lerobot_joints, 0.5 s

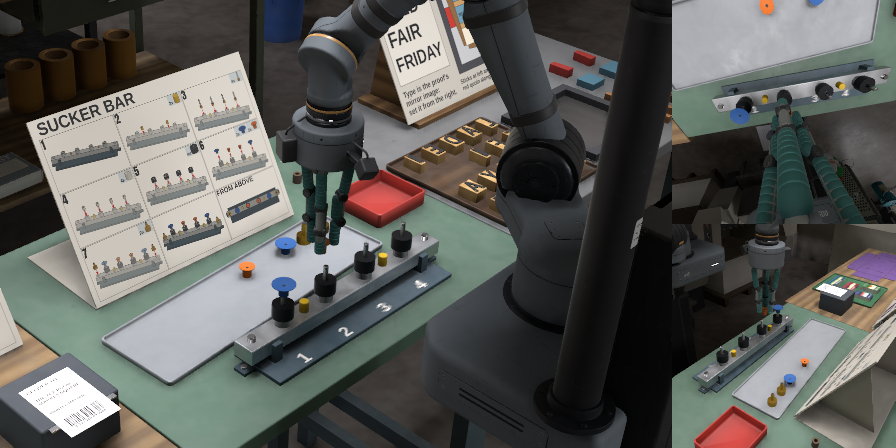R joints 40 -66 17 123 -12 47 -20, 447 25 153, 0 0 -100, 55 -84 0, 22. Torso joints 823. Camera -469 1064 1046, 55 -64 -53, -74 -67 5
{"j1.pos": 40.2, "j2.pos": -65.6, "j3.pos": 17.2, "j4.pos": 122.6, "j5.pos": -12.4, "j6.pos": 46.6, "j7.pos": -19.7, "grip.pos": 17, "t1.pos": 822.5}

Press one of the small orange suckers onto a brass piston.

{"j1.pos": 41.0, "j2.pos": -66.4, "j3.pos": 18.4, "j4.pos": 124.8, "j5.pos": -11.2, "j6.pos": 43.2, "j7.pos": -19.0, "grip.pos": 16, "t1.pos": 822.5}
